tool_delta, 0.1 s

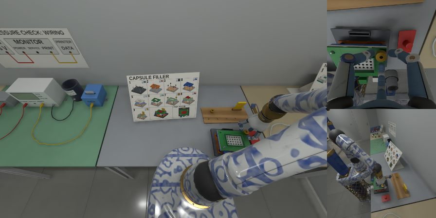R 456 643 299, 1 100 0, 85 -1 -53, 37, tips 0 -27 146, 23 13 147, -23 13 147. Base. Head 0 55. Camera 751, 0 82 57, 100 0 0

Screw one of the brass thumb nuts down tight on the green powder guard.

R500500500500500441501i500500500m500500500 B500500500
